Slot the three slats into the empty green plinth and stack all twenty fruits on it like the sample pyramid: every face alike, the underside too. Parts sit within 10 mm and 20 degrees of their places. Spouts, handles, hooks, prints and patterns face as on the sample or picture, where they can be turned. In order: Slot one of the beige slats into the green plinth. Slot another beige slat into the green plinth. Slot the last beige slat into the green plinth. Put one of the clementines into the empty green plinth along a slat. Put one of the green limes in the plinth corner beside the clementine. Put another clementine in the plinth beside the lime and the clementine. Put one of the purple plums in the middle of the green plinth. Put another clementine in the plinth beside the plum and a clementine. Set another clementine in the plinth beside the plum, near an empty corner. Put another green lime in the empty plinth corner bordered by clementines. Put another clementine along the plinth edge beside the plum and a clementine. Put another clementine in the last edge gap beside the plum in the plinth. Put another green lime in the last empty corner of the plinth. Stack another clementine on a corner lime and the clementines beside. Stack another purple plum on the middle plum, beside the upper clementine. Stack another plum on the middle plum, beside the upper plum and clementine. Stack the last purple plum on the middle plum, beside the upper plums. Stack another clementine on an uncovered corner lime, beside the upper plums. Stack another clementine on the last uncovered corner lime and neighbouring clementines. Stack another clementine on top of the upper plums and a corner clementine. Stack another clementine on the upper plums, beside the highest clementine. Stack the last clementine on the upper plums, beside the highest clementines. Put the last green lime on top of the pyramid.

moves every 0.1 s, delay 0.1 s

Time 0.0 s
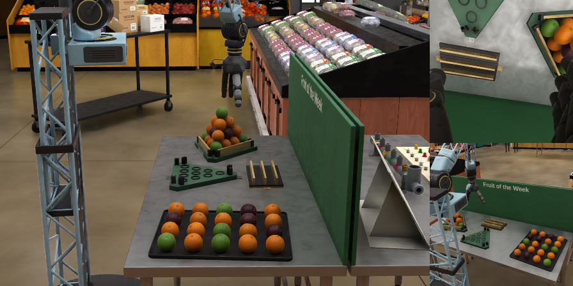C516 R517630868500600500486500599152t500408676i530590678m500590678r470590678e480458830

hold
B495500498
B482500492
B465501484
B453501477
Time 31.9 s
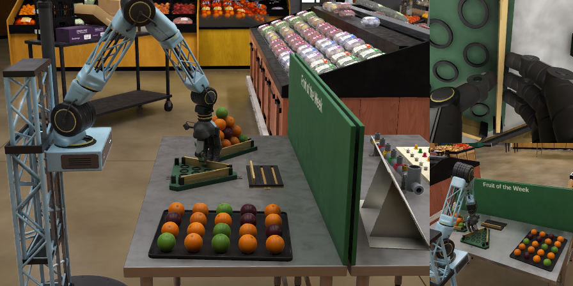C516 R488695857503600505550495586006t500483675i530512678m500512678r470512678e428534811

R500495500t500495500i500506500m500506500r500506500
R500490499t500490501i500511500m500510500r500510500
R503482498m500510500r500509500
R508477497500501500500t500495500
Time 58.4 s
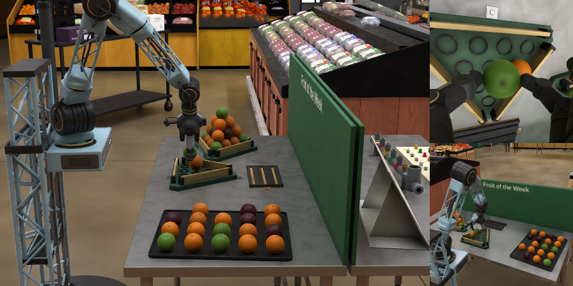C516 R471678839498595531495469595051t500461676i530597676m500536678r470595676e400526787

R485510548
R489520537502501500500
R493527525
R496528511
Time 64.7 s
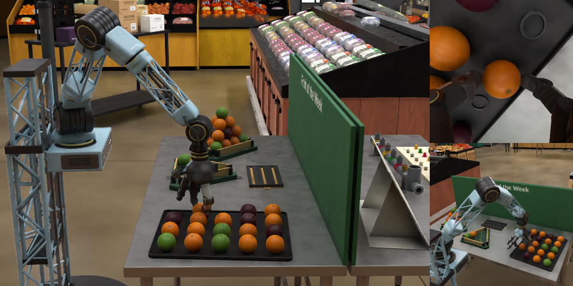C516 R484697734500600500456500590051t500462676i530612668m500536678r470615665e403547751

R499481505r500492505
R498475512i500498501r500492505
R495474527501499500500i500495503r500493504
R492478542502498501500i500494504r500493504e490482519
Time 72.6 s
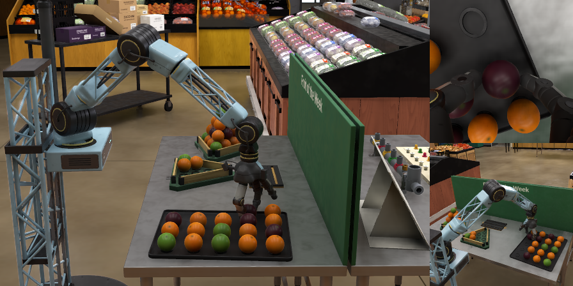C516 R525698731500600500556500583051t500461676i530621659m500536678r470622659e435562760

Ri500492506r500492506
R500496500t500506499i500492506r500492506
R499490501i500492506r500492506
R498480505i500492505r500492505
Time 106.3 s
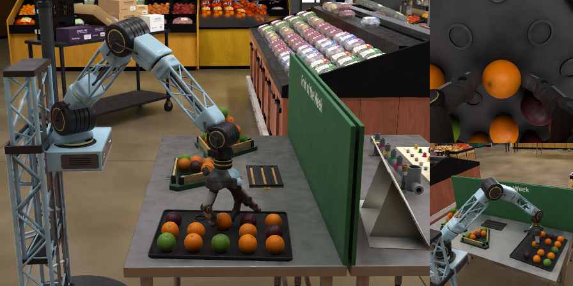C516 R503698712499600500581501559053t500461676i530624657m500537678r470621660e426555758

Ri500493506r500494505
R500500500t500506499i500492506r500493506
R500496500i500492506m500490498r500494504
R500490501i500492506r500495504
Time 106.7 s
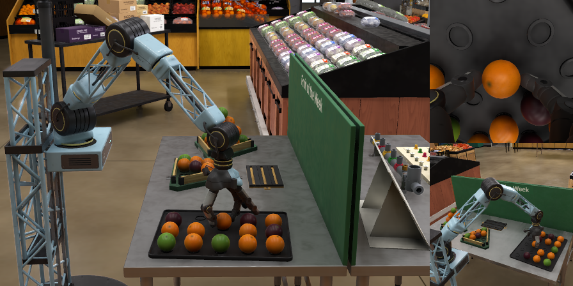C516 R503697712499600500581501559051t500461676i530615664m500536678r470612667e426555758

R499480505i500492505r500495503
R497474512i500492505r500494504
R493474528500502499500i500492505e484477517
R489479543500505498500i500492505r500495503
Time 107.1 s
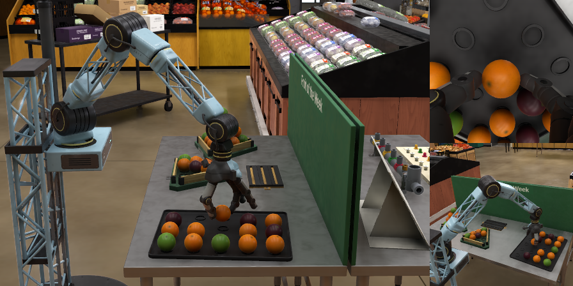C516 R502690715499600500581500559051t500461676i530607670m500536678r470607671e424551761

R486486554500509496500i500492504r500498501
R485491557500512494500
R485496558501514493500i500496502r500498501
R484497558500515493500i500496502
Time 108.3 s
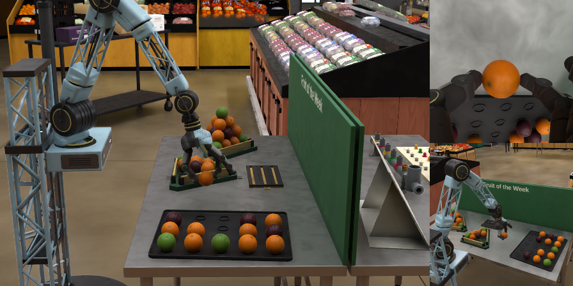C516 R486684781523596488597478509051t500461676i530594676m500536678r470601674e404523806

R492499532498509497500e495495526
R493499529499508497500e496496524
R493499528499507497500e496496524
R492499529498507497500e496497524
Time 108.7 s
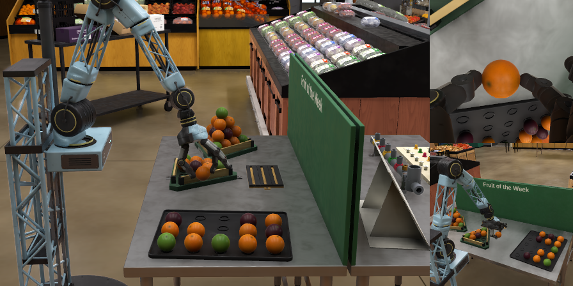C516 R483683793526595483596474499051t500461676i530594676m500536678r470600674e402521816

R493499530498508497500e495498523
R492499530498508497500e495498520
R492500530498508498500e496499517
R491501534497507498500e497499517
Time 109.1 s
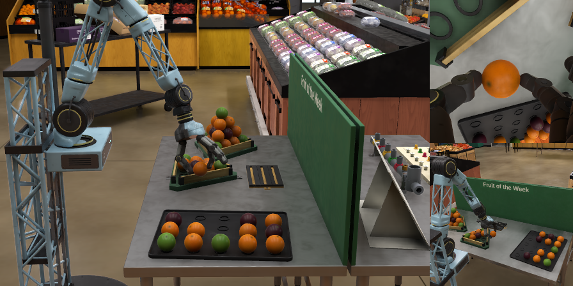C516 R481683805527593476595470490051t500461676i530594676m500536678r470600674e400520825

R490502543498506498500
R489505545499504499500
R489511540
R492517527500501500500
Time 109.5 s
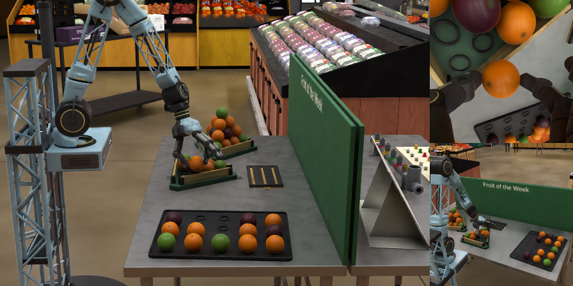C516 R477685821528592472593467485051t500461676i530594676m500536678r470600674e401520832

R496520514
R498519505
R500514500
R500508500
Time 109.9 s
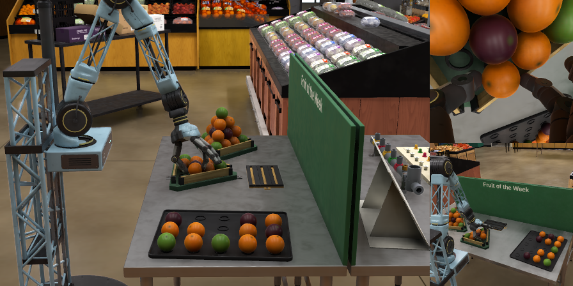C516 R476693825528592472593467485051t500461676i530594676m500535678r470600674e408524838

hold
hold
hold
Rt500503499m500495499
R500498500t500501500m500499500
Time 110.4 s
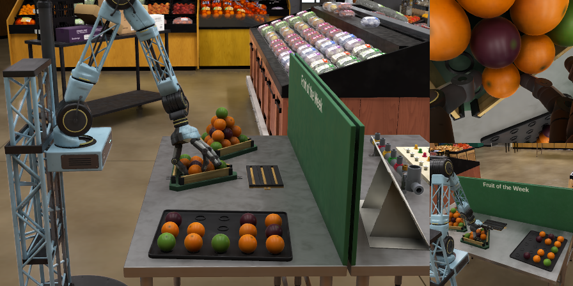C516 R476693825528592473593467485051t500461676i530594676m500536678r470600674e409524838

Rt500499500m500501500
R500498500
R499495500t500499500m500501500
R498490501t500499500m500501500
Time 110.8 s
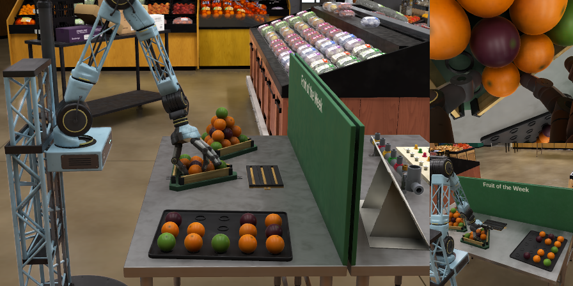C516 R476692825528592473593467485054t500460676i530594676m500537679r470600674e408524838

R496484498t500495500i500502499m500505500r500502499
R495480492t500493500i500515492m500507500r500512492
R494481477t500495500i500517491r500518488
R493485463500499501500t500497500i500517490r500518487
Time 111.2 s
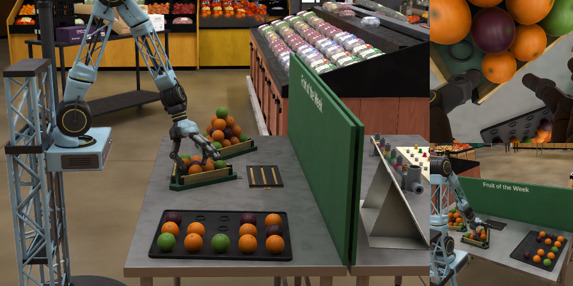C516 R474685822528592473593467485065t500455676i530606671m500543679r470610668e399520833

R494492458501497501500i500515489r500513490
R496496459502495502500i500513490r500508494
R497498462502494502500i500510492
R498498465502494502500r500502498
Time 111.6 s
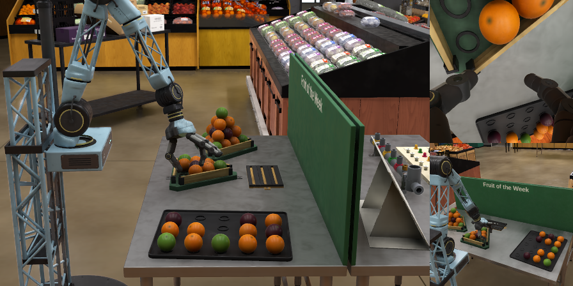C516 R472683807527593476595469489067t500454676i530620660m500544678r470624658e395518827

R498499469501495502500i500503498
R498499471501495502500r500503497e499500486
R498499472501494503500e499500486
R498499472502494503500e499500484
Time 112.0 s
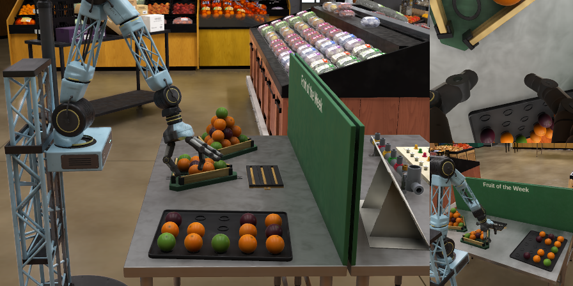C516 R471683794526595481596473496067t500454676i530625657m500544678r470622660e394518819

R498499472502495502500
R498500473501495502500r500504496
R497500473501495503500e499502482
R498500472501494503500e500502482
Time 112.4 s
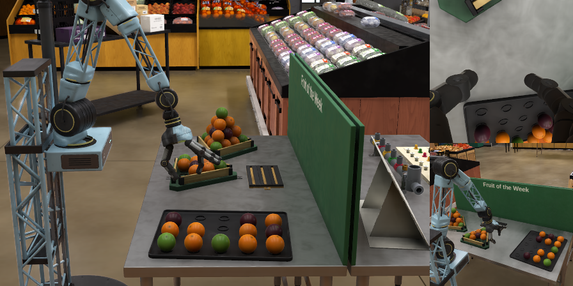C516 R469683783524596485597476503067t500454676i530625657m500544678r470622659e393519811

R498500468502494503500e501503480
R497500464502493503500e502503478
R497500461502492504500e502504478
R496500456502491505500e504505477
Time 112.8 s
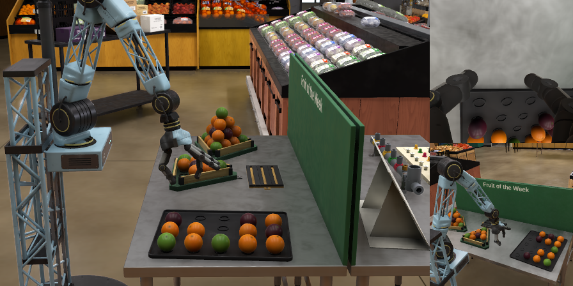C516 R468683769521597490597481511067t500454676i530625657m500544678r470622659e393520803

R496500450502490505500e507507476
R496500444502489505500
R495500441501488506500
R495500440501488506500
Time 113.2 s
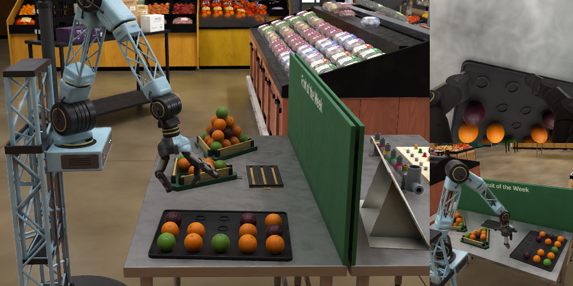C516 R466683748514599496596487526067t500454676i530625657m500544678r470622659e396523791

R496500440501488507500
R496500440501488507500
R496500440500488507500
R495501441500489506500
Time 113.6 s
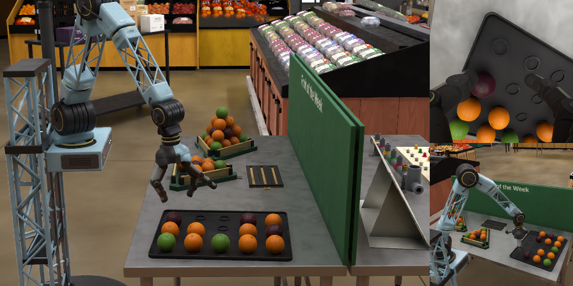C516 R464683724506600500591495542067t500454676i530625657m500544678r470622659e399530776

R495501443500490505500
R496501449500493504500
R497501455499496502500
R497502464499498501500
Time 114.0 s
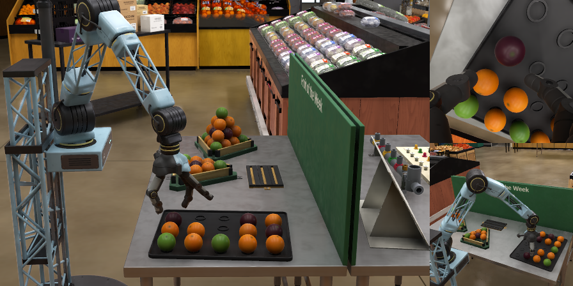C516 R461683703500600501586499551067t500454676i530625657m500544678r470622659e401537764

R497503471
R498504481
R500505491
R500505498
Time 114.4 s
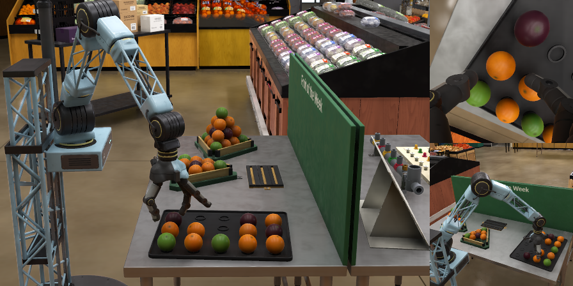C516 R460685694500600501585500552067t500454676i530625657m500544678r470622659e402540760

hold
hold
hold
R500511501t500502500m500497500r500503497
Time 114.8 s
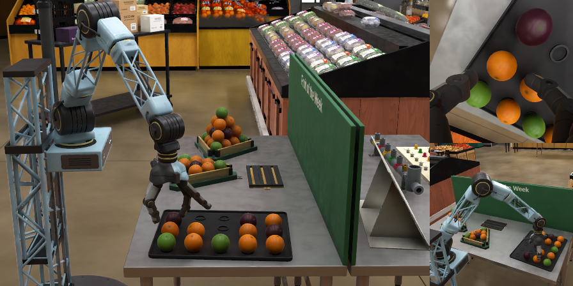C516 R460686694500600501586500552067t500454676i530625657m500544678r470622659e402540759

R500521500t500505500m500495500
R500525500m500495500
R500519500t500505500m500494500r500503497
R500513501t500505500m500494500
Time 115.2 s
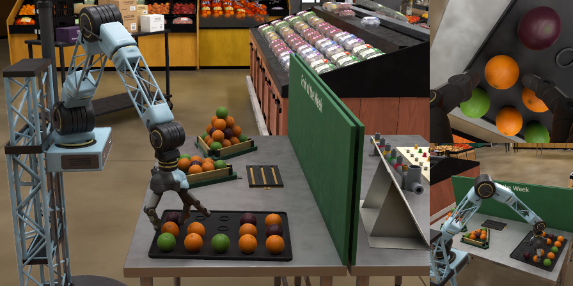C516 R460694694500600501585500552058t500458676i530625657m500539679r470621660e405544756

R500507500t500505500m500494500
Rt500505500m500499500
Rt500505500
Rt500502499m500494498
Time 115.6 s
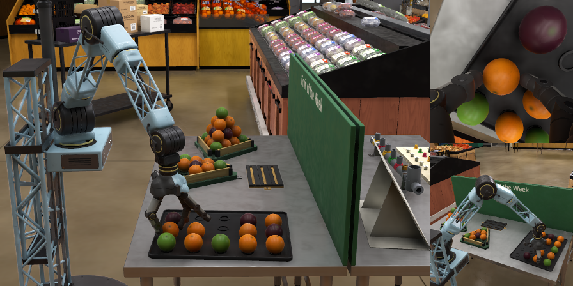C516 R460696694500600501585500552051t500462676i530625657m500537679r470621661e405545755

Rt500504499i500497503m500488497r500501499
Rt500505499i500492507m500486497r500496503
Rt500506499i500491508m500488498r500493506
R500496500i500491507r500493506
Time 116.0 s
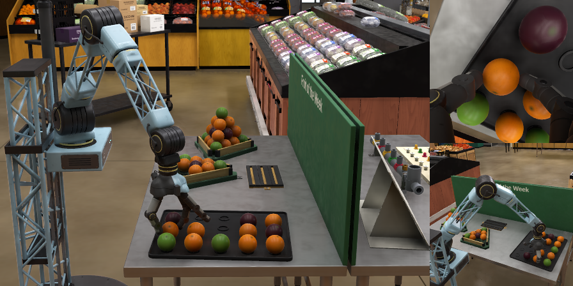C516 R460696694500600501585500552049t500462676i530619662m500535678r470615665e405545755

R500490500i500491507r500495504
R500479502i500492505
R500470507i500493505r500497502
R500465521500499500500
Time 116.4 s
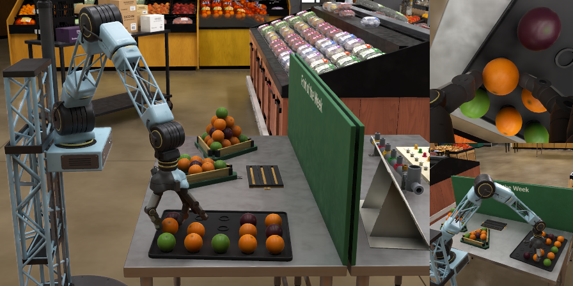C516 R460689695500600501586500552049t500462676i530609670m500534678r470609669e403541759

R501467535501498499500i500495503r500498501
R501475548503495498500i500499500
R500485554505493498500r500498501
R500495558507491498500i500498501r500496502
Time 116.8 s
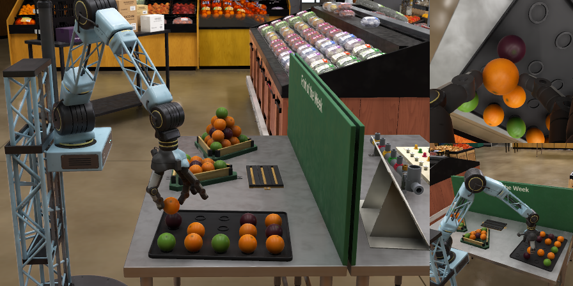C516 R461679712502600503582496557049t500462676i530606671m500534678r470607671e397532770

R500500560508491497500i500495503r500496502
R500501560508490497500t500507498i500494503r500496502
R501501559508490497500r500495502
R502501560508490497500
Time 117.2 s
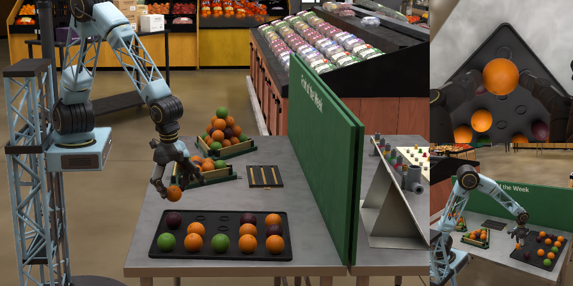C516 R462679736505599513574487567049t500462676i530600674m500534678r470602673e393528777

R501502559508490498500i500497501r500495502
R500501559508489498500i500496502r500495502
R501501559508489498500
R501502560508490498500
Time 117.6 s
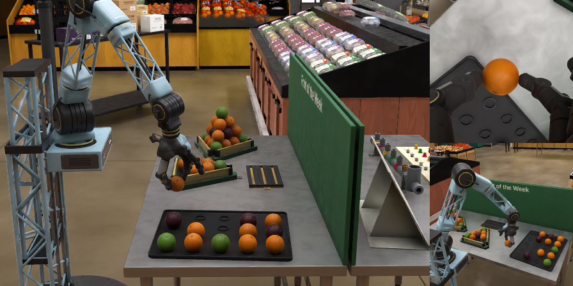C516 R462679757505597522564480574049t500462676i530597675m500534678r470596675e391526780

R501502560509490499500
R502502559509490499500
R502501559509490499500
R502501560508490500500
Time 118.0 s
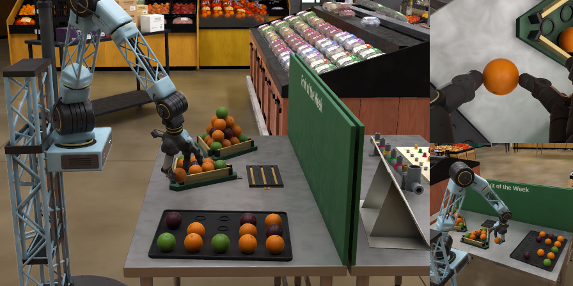C516 R463680784503594534552469580049t500462676i530596676m500534678r470595676e392525784

R502501560508490500500
R502502560508490500500
R501502559508491500500e511505495
R501503558506493500500
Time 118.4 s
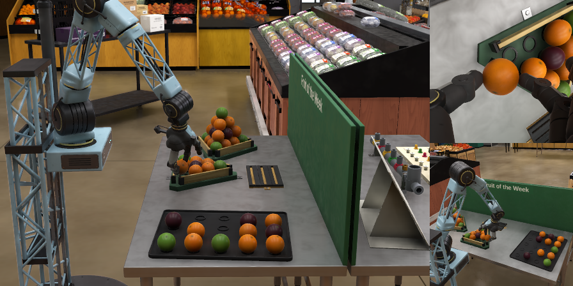C516 R464680808497590543541462583049t500462676i530596676m500534678r470595676e396525785

R502505554504496500500
R501510546
R501515536
R500519521
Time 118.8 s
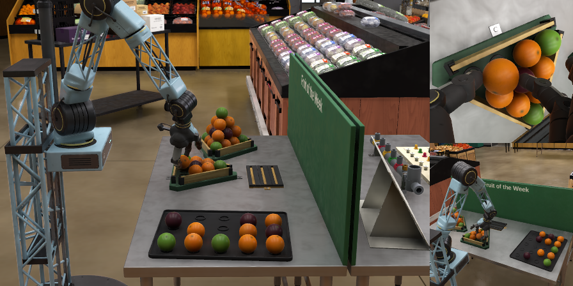C516 R465684827496589545538459583049t500462676i530596676m500534678r470595676e402527785

R501520509
R500516502
R500511499
hold
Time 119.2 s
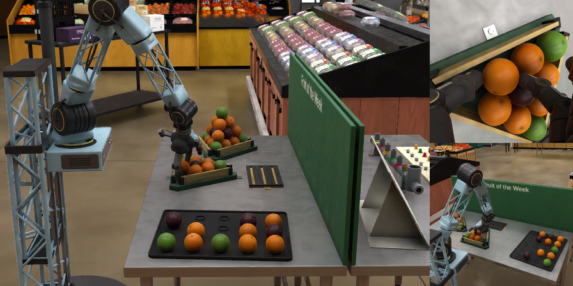C516 R465691829496589546538459583049t500462676i530596676m500534678r470595676e408531781

hold
R500499500
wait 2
Rt500503500i500499500m500495499
R500498500t500501500i500501500m500499500
Rt500499500i500501500m500501500
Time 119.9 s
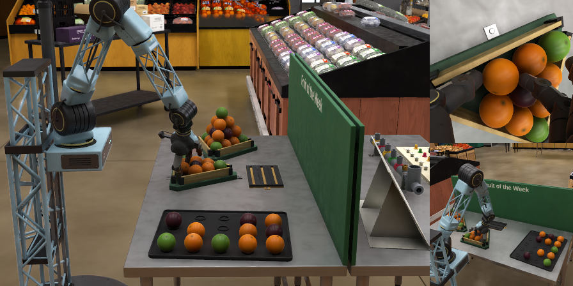C516 R465691829496589546538459583050t500461676i530595676m500535678r470595676e408531781

hold
R500496499t500499500i500499500m500501500
R500491496t500499500m500502500
R500484490t500495500i500501499m500505500r500502499
